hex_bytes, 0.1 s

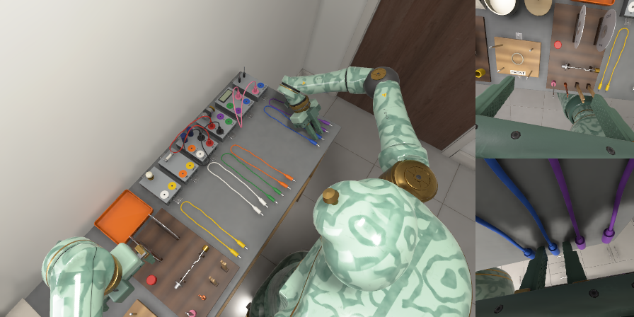R 300 959 590, 55 70 -46, 64 0 77, 24. L -222 660 53, 0 100 0, 67 0 74, 110. Base. Camera 974, 0 89 45, 100 0 0

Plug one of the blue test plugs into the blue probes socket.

8018088058037F67FDFFF800800800800800800000800800800
